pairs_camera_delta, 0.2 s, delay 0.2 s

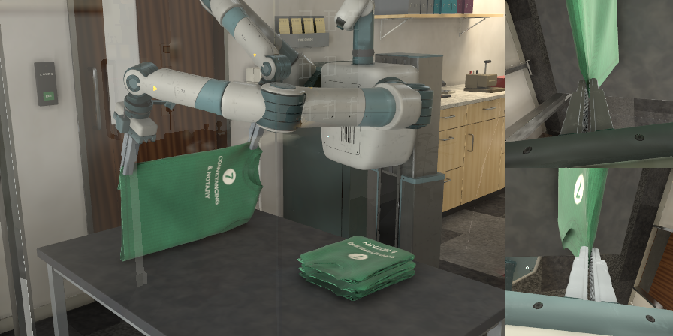R 0 -73 1798, -25 82 51, -62 -55 57, 4. L -324 2 1516, -26 82 51, 62 54 -57, 4. Base. Camera 610, -2 -97 -23

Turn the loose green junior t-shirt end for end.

R: position x=+33 y=+48 z=-25 rotation rx=-0.3 ry=+0.2 rz=-0.2 grip=-4 | L: position x=+33 y=+49 z=-25 rotation rx=+0.1 ry=+0.2 rz=-0.1 grip=-4 | base forward=+0 left=+0 turn_left=+0.0
